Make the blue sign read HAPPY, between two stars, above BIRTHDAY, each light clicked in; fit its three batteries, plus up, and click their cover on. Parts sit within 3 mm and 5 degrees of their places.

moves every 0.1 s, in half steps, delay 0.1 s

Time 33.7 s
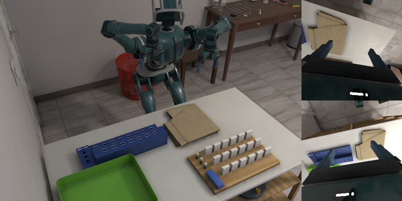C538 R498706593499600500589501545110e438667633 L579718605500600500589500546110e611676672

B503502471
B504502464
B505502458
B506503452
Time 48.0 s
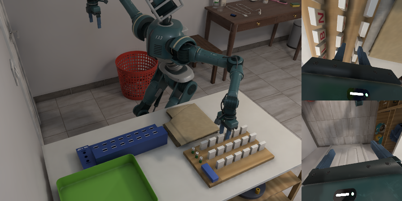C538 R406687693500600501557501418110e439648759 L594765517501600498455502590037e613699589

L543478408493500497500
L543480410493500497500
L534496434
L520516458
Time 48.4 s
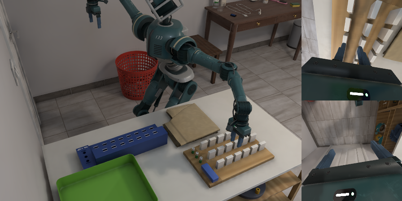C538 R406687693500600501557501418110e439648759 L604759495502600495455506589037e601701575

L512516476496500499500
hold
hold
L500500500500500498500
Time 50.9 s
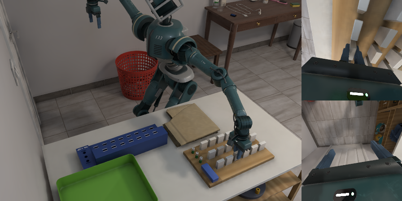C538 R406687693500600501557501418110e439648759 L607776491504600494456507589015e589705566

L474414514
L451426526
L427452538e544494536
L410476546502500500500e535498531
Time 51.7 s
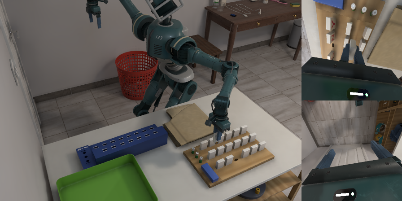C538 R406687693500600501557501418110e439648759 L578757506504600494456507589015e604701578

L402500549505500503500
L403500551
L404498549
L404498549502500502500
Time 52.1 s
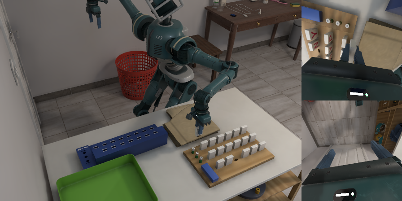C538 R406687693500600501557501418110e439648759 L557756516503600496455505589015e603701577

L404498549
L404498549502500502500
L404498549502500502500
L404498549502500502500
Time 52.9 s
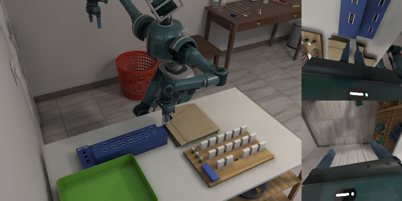C538 R406687693500600501557501418110e439648759 L514755538501600498455502589015e586703564

L410516546502500502500
L438528532
L472546514
L492536503
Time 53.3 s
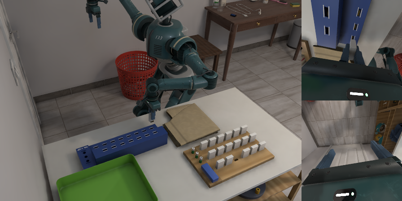C538 R406687693500600501557501418110e439648759 L499759546501600500455501589015e572704558

L498514500500500502500
hold
hold
L502500500
hold
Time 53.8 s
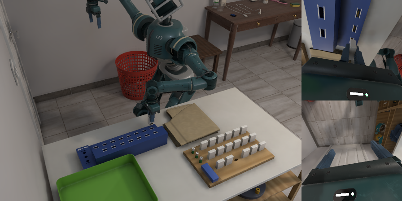C538 R406687693500600501557501418110e439648759 L498764546500600500455500589015e572705558

hold
hold
L502510502
L505522503
L502528502
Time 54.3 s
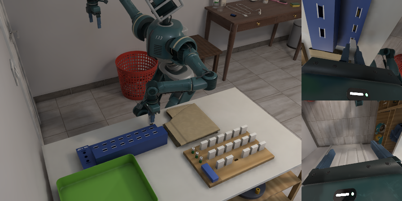C538 R406687693500600501557501418110e439648759 L498765546500600500455500589015e572705558

L500530500
L500526500
L500520500
L500516500
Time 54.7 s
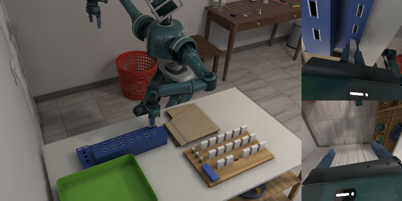C538 R406687693500600501557501418110e439648759 L499771546500600500455500589015e572706558

L500518500
L500520500
L502524500
L502534500
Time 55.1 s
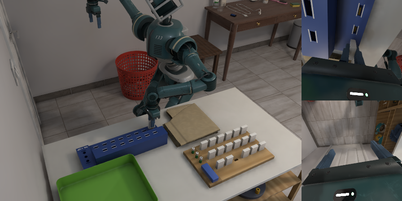C538 R406687693500600501557501418110e439648759 L498774547499600499455500589015e572707558

L502538500502500498500
L502538500
L502536500
hold
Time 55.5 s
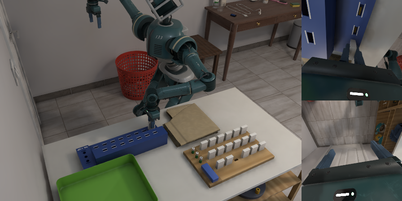C538 R406687694500600501557501418110e439648759 L498776547500600500455500589015e571707558

hold
L502516500
L500504500502500500510
L500500500
hold
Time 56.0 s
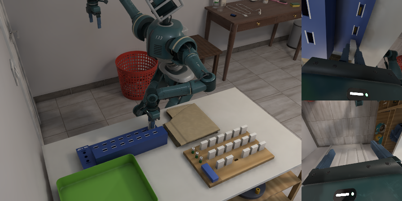C538 R406687693500600501556501417110e439648759 L498776547500600500455500589016e571708558

hold
L500494500
L500474500
L504450499
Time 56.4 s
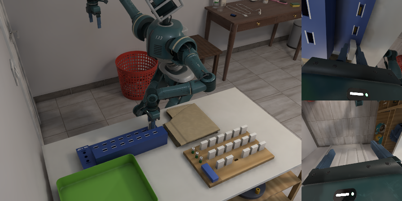C538 R406687693500600501557501418110e439648759 L498775547500600500455500589025e571707558

L517426491
L535416480500500498507
L562438466
L584468455500500500500
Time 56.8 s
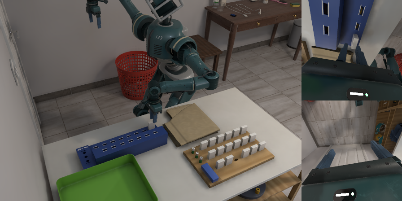C538 R406687693500600501557501418110e439648759 L502761544500600500455500589028e575704559

L597490449
L597498449
L595502449
L597502447
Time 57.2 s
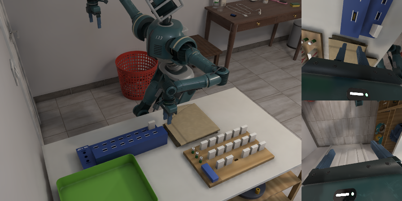C538 R406687693500600501557501418110e439648759 L522756534500600500455500589032e589702566

L599500446e541500530
L597500449e534502525
L597500449e530502522
L595502449
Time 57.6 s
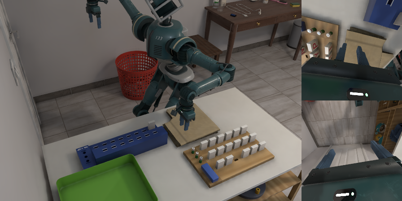C538 R406687693500600501556501417110e439649759 L543757523500600500455500589032e599702573

L593510449
L588520454
L556536469
L524546486
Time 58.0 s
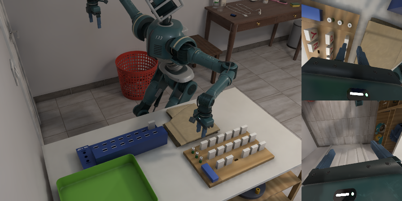C538 R406687693500600501557501418110e439648759 L564759512500600501455499589032e602701576

L505532495
L500512500
hold
L500500500
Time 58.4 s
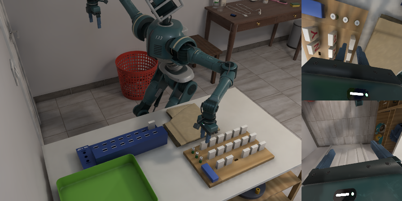C538 R406687693500600501557501418110e439648759 L567765510500600500455500589032e602701576

L500504500
L500524500
L498546500500500500489
L496554501
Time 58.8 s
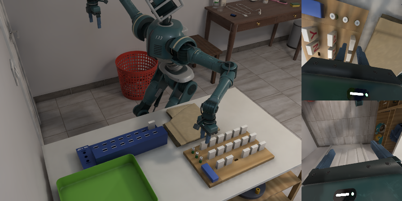C538 R406687693500600501557501418110e439648759 L567767510500600500455500589032e601701575

L498552500
L500532500
hold
hold
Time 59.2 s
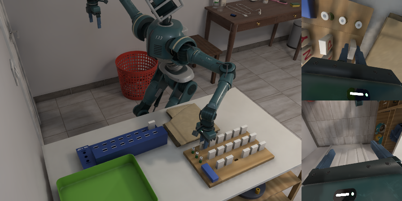C538 R406687693500600501557501418110e439648759 L567777510500600500455500589021e600701574

L500498500500502500479
hold
hold
hold
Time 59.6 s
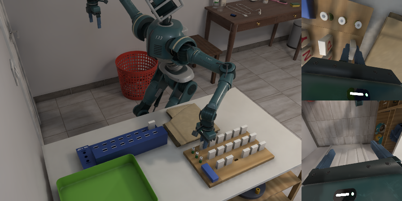C538 R406687693500600501557501418110e439648759 L567778510500600500456500590016e600701574

L500496500
L498476500
L492452503
L470440513e509504505
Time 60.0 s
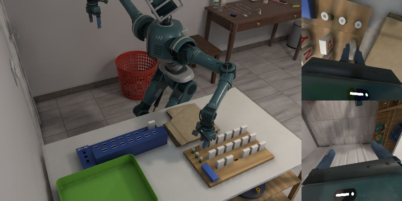C538 R406687693500600501557501418110e439648759 L567775510500600500456500590015e600701574

L441442523
L418456531
L405470539
L403478539
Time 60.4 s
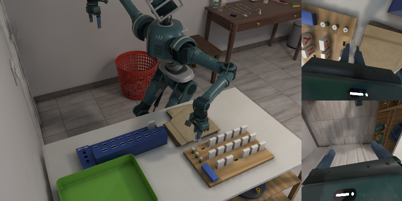C538 R406687693500600501557501418110e439648759 L555763515500600500456500590015e600701574

L401478540
L401478540
L401480540
L401478540
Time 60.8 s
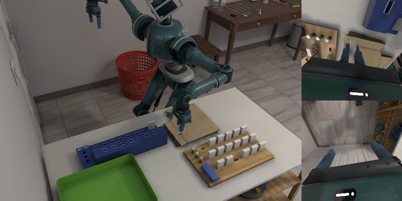C538 R406687693500600501557501418110e439648759 L533758523501600500456500590015e593702568

L403478539
L403478539
L403480537
Re500500500 L403484539e427494473
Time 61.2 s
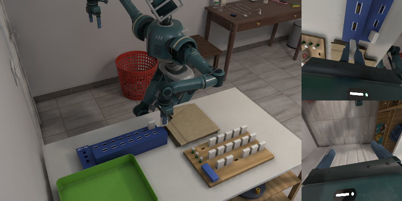C538 R406687693500600501557501418110e439648759 L512754532500600500456500590015e580703561

L405496537
L420530531
L443568523
L472574512500498502500
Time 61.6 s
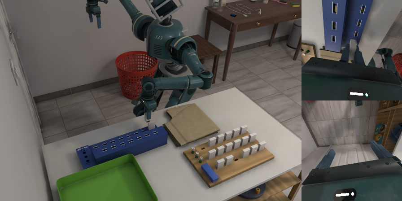C538 R406687693500600501557501418110e439648759 L492754540501600500456500590015e564703556

L492560503
L500534500
L500510500
L500500500
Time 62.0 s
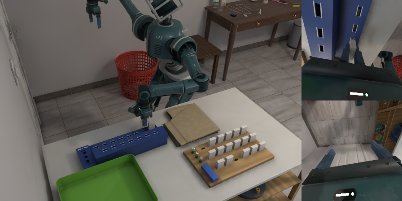C538 R406687693500600501557501418110e439648759 L488767541500600500455500589015e561706555

hold
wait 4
L500510500
L500518500
L500520500
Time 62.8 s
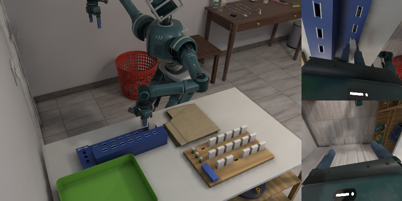C538 R406687693500600501557501418110e439648759 L488768541500600500455500589015e561707555

L500518500
L500518500
L500518500
L500520500
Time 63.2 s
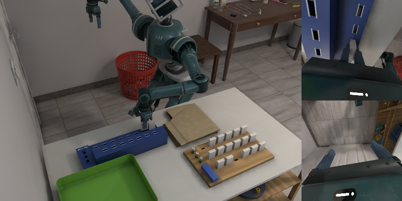C538 R406687693500600501557501418110e439648759 L488772541500600500455500589015e561708555

L500524500
L500530500
L502536500
L502534500
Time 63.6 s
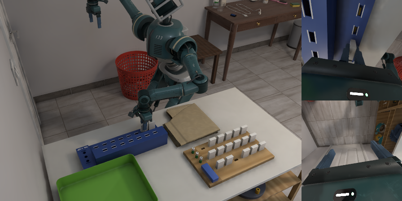C538 R406687693500600501557501418110e439648759 L488774541500600500455500589015e560709555

hold
hold
L502516500500502500500
L500502500500502500510
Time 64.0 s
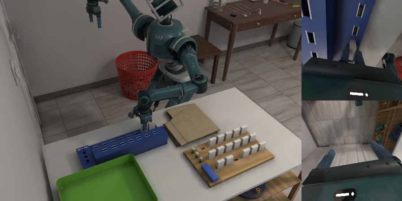C538 R407687694500600500557501418110e439648759 L488775541500600500455500589015e560709555

L500500500
L500496500
hold
L500494498
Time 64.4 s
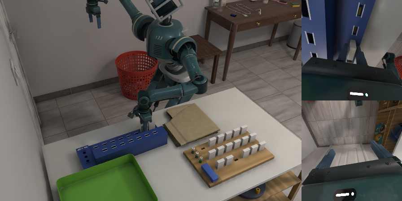C538 R406687693500600501557501418110e439648759 L488775541500600500456500590025e560709555

L500476498
L504454499500500500512
L525440494
L550440486
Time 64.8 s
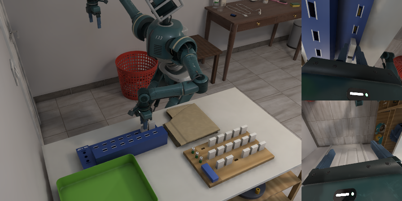C538 R406687693500600501557501418110e439648759 L488770541500600500456500590028e561708555

L578464480
L593488476498500498500
L601500474
L603500472
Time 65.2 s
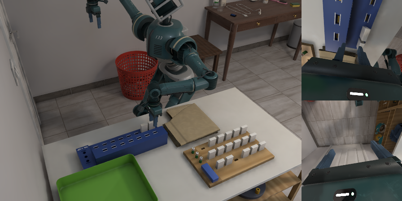C538 R406687693500600501557501418110e439648759 L503762537500600499456501590037e575704559

L601500472
L599500473500500498500
L599502473498500498500
L601502472e559496542
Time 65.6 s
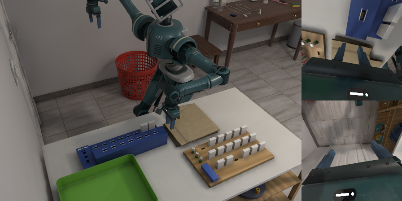C538 R406687693500600501557501418110e439648759 L526761531501600499456501590037e591702567

L603500474e553498542
L601500472498500498500e547498541
L601500472
L601500472
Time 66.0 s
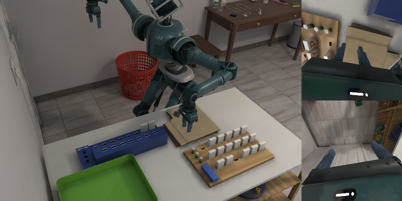C538 R406687693500600501557501418110e439648759 L548762525501600497456503590037e603701577

L601500474
L599500475498500498500
L601500472
L601502472e515504520
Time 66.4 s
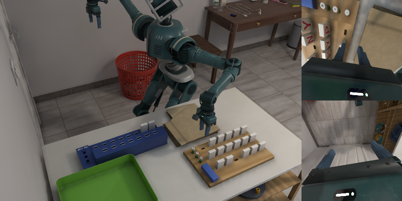C538 R406687693500600501557501418110e439648759 L570762519502600496456504590037e609700584

L601502472
L601500472498498498500
L599500475
L599500475498500498500
